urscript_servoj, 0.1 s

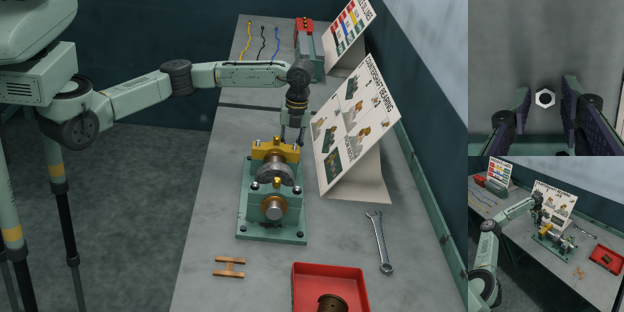R joints -58 92 79 72 -88 -101 76, 799 235 881, 1 0 -100, 100 0 1, 30. Torso joints 619. Base. Camera 683 -1016 1651, -3 84 -55, 99 8 6
servoj([-1.0103, 1.6049, 1.3714, 1.2522, -1.5400, -1.7650, 1.3301])
rq_move(190)
set_torso([0.619])
set_base([0.000, 0.000, 0.0000])

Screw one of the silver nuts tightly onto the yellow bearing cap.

rq_move(254)
set_base([0.000, 0.000, -0.0001])
